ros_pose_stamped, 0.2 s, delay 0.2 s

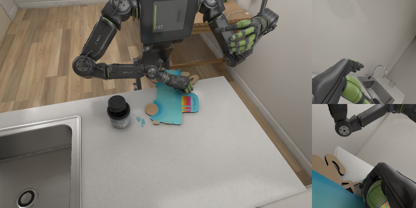R 357 43 10, 21 46 -86, 36 79 51, 0, tips 21 44 80, 17 46 124, 6 44 75, -10 40 66, -22 39 60. L 441 71 370, -13 -97 -20, -95 18 -26, 96, tips 15 12 123, 21 -106 124, 4 -106 125, -13 -107 122, -28 -104 102. Camera 886 -292 662, -59 19 -78, 26 97 4
right_pose: {position: {x: 0.3573, y: 0.0434, z: 0.0101}, orientation: {x: 0.203, y: 0.944, z: 0.256, w: 0.055}}
right_gripper: {position: 0.0000}
right_thumb: {thumb_x: 0.0209, thumb_y: 0.0436, thumb_z: 0.0805}
right_index: {index_x: 0.0175, index_y: 0.0462, index_z: 0.1239}
right_middle: {middle_x: 0.0061, middle_y: 0.0439, middle_z: 0.0748}
right_ring: {ring_x: -0.0101, ring_y: 0.0398, ring_z: 0.0660}
right_little: {little_x: -0.0225, little_y: 0.0390, little_z: 0.0595}
left_pose: {position: {x: 0.4409, y: 0.0707, z: 0.3695}, orientation: {x: 0.426, y: -0.646, z: 0.476, w: 0.418}}
left_gripper: {position: 0.0960}
left_thumb: {thumb_x: 0.0150, thumb_y: 0.0120, thumb_z: 0.1231}
left_index: {index_x: 0.0211, index_y: -0.1056, index_z: 0.1242}
left_middle: {middle_x: 0.0040, middle_y: -0.1062, middle_z: 0.1253}
left_ring: {ring_x: -0.0126, ring_y: -0.1069, ring_z: 0.1215}
left_little: {little_x: -0.0281, little_y: -0.1044, little_z: 0.1022}

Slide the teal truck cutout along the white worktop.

right_pose: {position: {x: 0.3663, y: 0.0228, z: 0.0456}, orientation: {x: 0.226, y: 0.937, z: 0.257, w: 0.064}}
right_thumb: {thumb_x: 0.0208, thumb_y: 0.0438, thumb_z: 0.0800}
right_index: {index_x: 0.0159, index_y: 0.0534, index_z: 0.1260}
right_middle: {middle_x: 0.0065, middle_y: 0.0443, middle_z: 0.0750}
right_ring: {ring_x: -0.0094, ring_y: 0.0393, ring_z: 0.0668}
right_little: {little_x: -0.0225, little_y: 0.0384, little_z: 0.0592}
left_pose: {position: {x: 0.4526, y: 0.0881, z: 0.3626}, orientation: {x: 0.440, y: -0.622, z: 0.444, w: 0.471}}
left_gripper: {position: 0.0710}
left_thumb: {thumb_x: 0.0152, thumb_y: -0.0061, thumb_z: 0.1242}
left_index: {index_x: 0.0210, index_y: -0.0875, index_z: 0.1255}
left_middle: {middle_x: 0.0040, middle_y: -0.0884, middle_z: 0.1253}
left_ring: {ring_x: -0.0125, ring_y: -0.0888, ring_z: 0.1216}
left_little: {little_x: -0.0281, little_y: -0.0943, little_z: 0.1074}
